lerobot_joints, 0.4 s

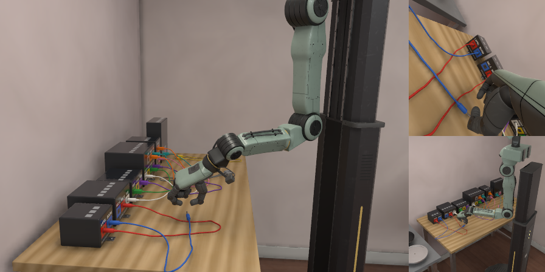R joints -22 -10 100 -35 -61 26, 496 51 50, 5 -34 -94, 100 -2 5, 11, tips 22 35 129, 23 78 131, 7 52 89, -14 48 80. Torso joints 796. Base. Camera 646 1164 525, -18 -96 -20, -98 18 1
{"j1.pos": -21.9, "j2.pos": -10.3, "j3.pos": 100.3, "j4.pos": -34.9, "j5.pos": -60.9, "j6.pos": 25.9, "grip.pos": 10, "thumb_x.pos": 22.2, "thumb_y.pos": 34.7, "thumb_z.pos": 128.8, "index_x.pos": 23.2, "index_y.pos": 78.1, "index_z.pos": 130.8, "middle_x.pos": 7.4, "middle_y.pos": 52.3, "middle_z.pos": 89.1, "ring_x.pos": -13.6, "ring_y.pos": 48.3, "ring_z.pos": 79.7, "t1.pos": 796.0, "forward.pos": 0.0, "left.pos": 0.0, "turn_left.pos": 0.0}

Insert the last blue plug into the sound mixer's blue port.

{"j1.pos": -21.9, "j2.pos": -10.4, "j3.pos": 99.5, "j4.pos": -35.2, "j5.pos": -60.2, "j6.pos": 26.5, "grip.pos": 10, "thumb_x.pos": 22.3, "thumb_y.pos": 34.8, "thumb_z.pos": 128.8, "index_x.pos": 22.9, "index_y.pos": 78.3, "index_z.pos": 130.9, "middle_x.pos": 7.4, "middle_y.pos": 52.5, "middle_z.pos": 89.5, "ring_x.pos": -13.6, "ring_y.pos": 48.3, "ring_z.pos": 79.8, "t1.pos": 796.0, "forward.pos": 0.0, "left.pos": 0.0, "turn_left.pos": 0.0}
